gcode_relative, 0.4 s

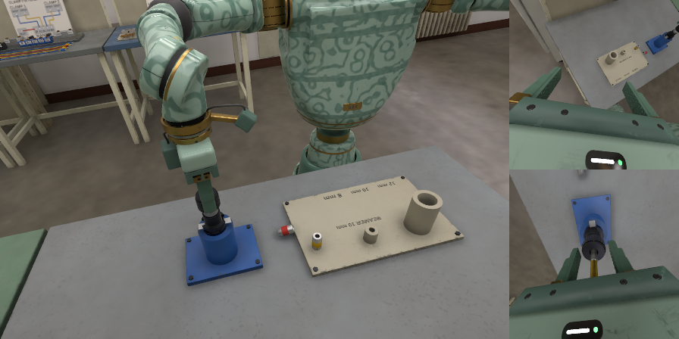R 572 -421 1027, 0 -1 -100, 97 23 0, 50. L 437 225 1224, 56 -38 -73, -55 -84 2, 110. Base. Camera 943 -341 1363, -78 2 -62, 9 99 -9

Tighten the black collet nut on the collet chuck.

T1 G91 G1 X0.0 Y0.3 Z0.2 A-0.1 B0.3 C17.8 S50.5
